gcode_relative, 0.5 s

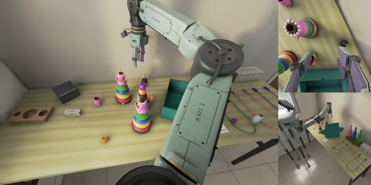R 779 165 238, 2 4 -100, 99 -15 1, 58. Base. Camera 236 20 547, 70 17 -69, 24 -97 0

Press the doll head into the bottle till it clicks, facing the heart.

G91 G1 X21.4 Y-39.0 Z-43.2 A2.6 B-0.8 C-38.0 S58.2
